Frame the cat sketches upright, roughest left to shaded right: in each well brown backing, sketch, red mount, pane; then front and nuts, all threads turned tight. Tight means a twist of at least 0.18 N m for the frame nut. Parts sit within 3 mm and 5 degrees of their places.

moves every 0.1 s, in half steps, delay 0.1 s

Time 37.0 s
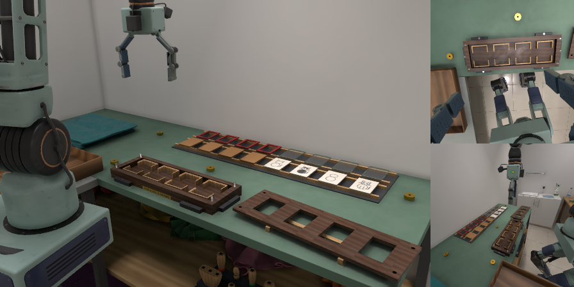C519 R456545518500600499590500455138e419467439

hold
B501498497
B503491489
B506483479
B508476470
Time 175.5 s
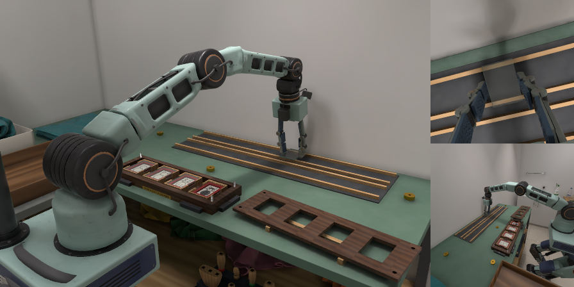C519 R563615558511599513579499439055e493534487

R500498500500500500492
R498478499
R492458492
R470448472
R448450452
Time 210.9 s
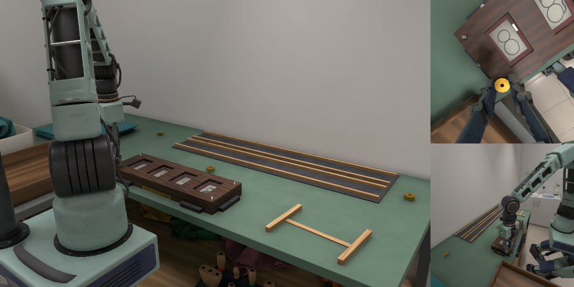C519 R423608533500600500540500408024e428485463

R500500500500610500500
R500500500500608500500
R500502500500610500500
R500502500500610500500
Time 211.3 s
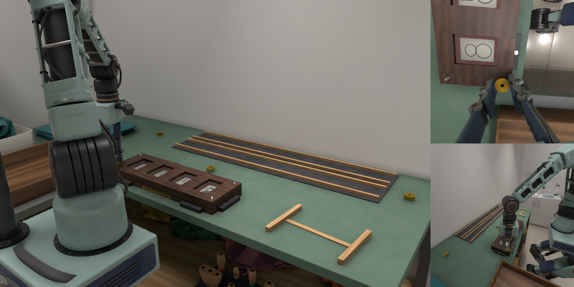C519 R423608533500600500459500409024e422486462

R500502500500604500500
R500502500500586500500
R500502500499558502513
R500502500499510502500
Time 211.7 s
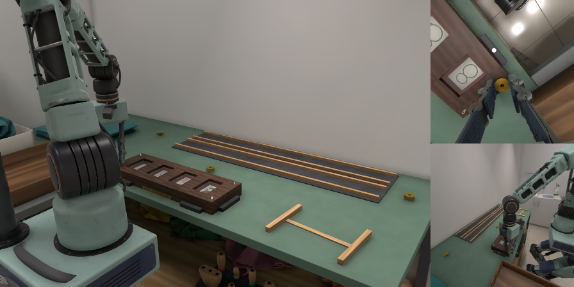C519 R423608533500600500409500458025e417487461

R500500500500462500500
R500498500501426498500
R500500500501404498500
R502500501500396500500
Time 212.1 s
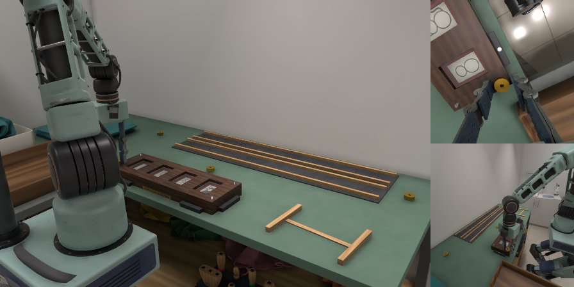C519 R423608533500600500429500429038e419486462

R500498500500396500500
R500498500501394498500
R500500500501394498500
R500500500500394500500
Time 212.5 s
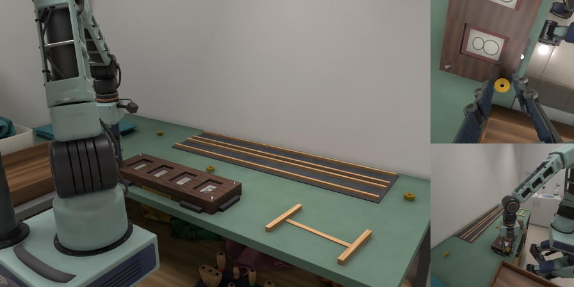C519 R423608533501600500501500400038e424485462

R500500500500394500500
R500500500500394500500
R500500500500396500500
R500500500501396498500
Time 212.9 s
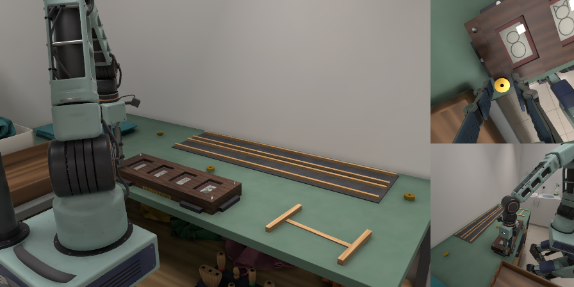C519 R423608533500600500573500432038e429485463

R500500500501396498500
R500500500500394500500
R500500500500394500500
R500500500501396498500e514502504
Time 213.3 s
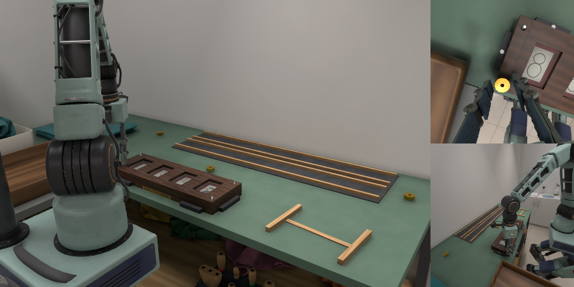C519 R423608533500600500600500505038e434485463

R500500500501394498500
R500500500500394500500
R502500501498394499500
R500500500501394498500
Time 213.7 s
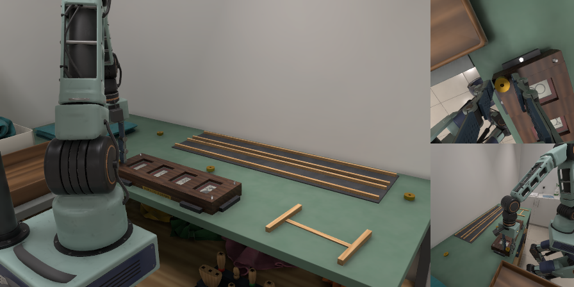C519 R423608533500600500566500576038e438485464

R500500500501394498500
R500500500500394500500
R500500500500396500500
R500500500500396500500
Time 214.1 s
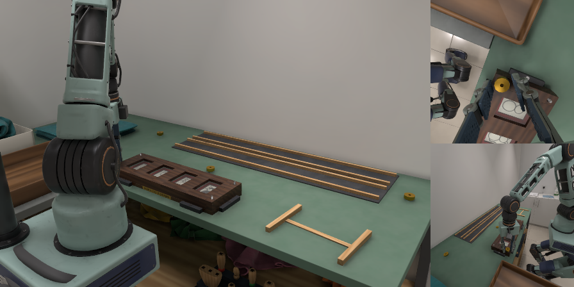C519 R423608533500600500491500600038e443486465

R500500500501396498500
R500500500501394498500e518504503
R501500498500398500484
R500500500500418500500
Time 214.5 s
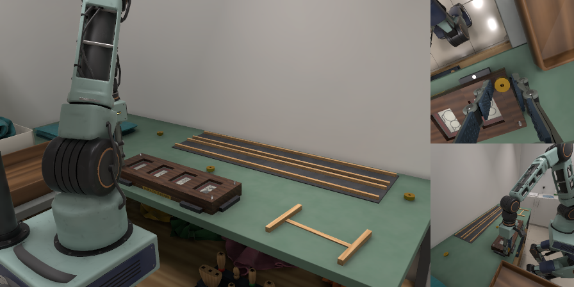C519 R423608533500600500422500563037e448487466

R502500501500442500500
R500500500500470500500
R500500500500492500494
hold
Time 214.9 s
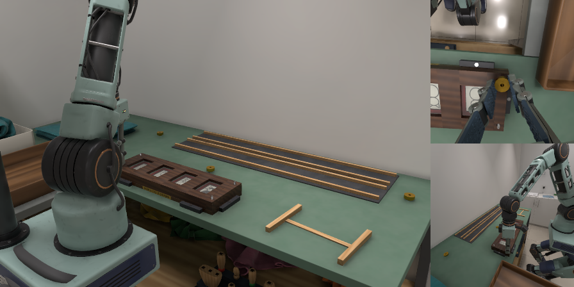C519 R423608533500600500405500531025e451487467

hold
R500500500500546500500
R500500500500592500500
R500500500499610502500
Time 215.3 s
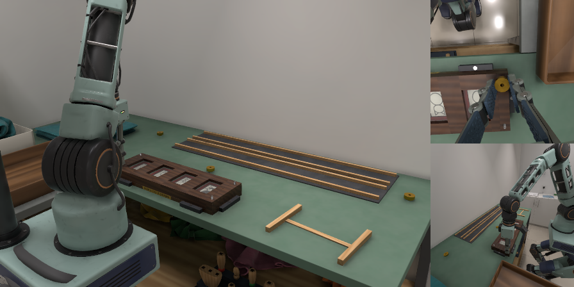C519 R423608533500600500410500543024e450487467

R500500500499610502500
R500500500500610500500
R500500500500610500500
R500500500500608500500
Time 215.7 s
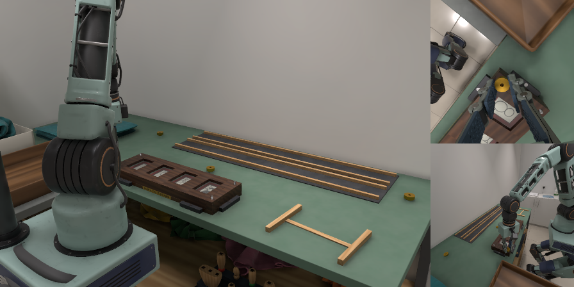C519 R423608533500600500482500598024e445486465

R500500500500608500500
R500500500499610502500
R499500502499610502500
R499500502500610500500
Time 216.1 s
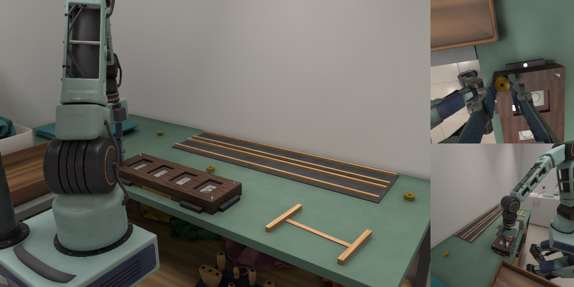C519 R423608533500600500560500580024e440485464

R499500502500610500500
R499500502500610500500e471498497
R499500502500610500500
R499500502500610500500
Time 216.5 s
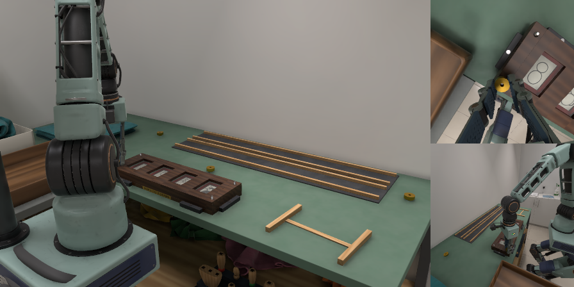C519 R423608533500600500600500509024e435485464

R499500502501610503500
R500500500501610503500
R502500501500608500500
R502500501500608500500
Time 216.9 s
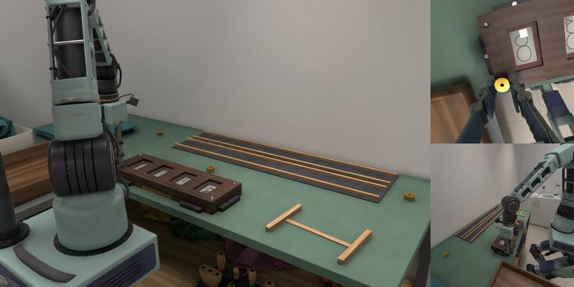C519 R423608533500600500573500432024e430485463

R502500501500610500500
R500500500500608500500
R500500500500610500500
R500500500500610500500
